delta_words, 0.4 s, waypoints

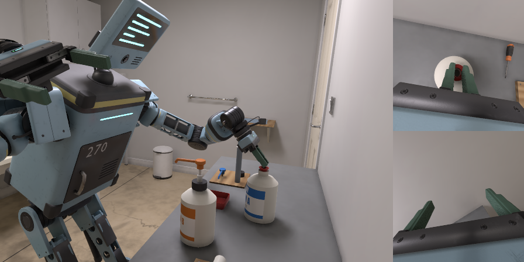R -174 14 402, 92 12 -38, -40 39 -83, 110. L 269 323 984, 61 76 -24, -38 1 -93, 16. Base. Camera 1329, 1 21 98, 100 -4 0

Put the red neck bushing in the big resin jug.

R up 1 tipaway 0 L down 11 ccw 1 B500500500
